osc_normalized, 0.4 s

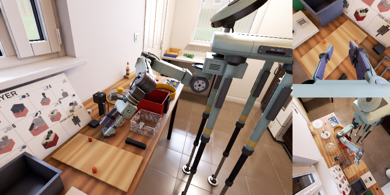R 544 543 139, 46 48 -75, 72 -69 0, 46. Base. Camera 248 925 546, 29 -83 -48, -93 -37 7

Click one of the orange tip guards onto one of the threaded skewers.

[-0.129, 0.473, -0.217, 0.003, 0.001, 0.136, 0.46, 0.000, 0.000, 0.000]
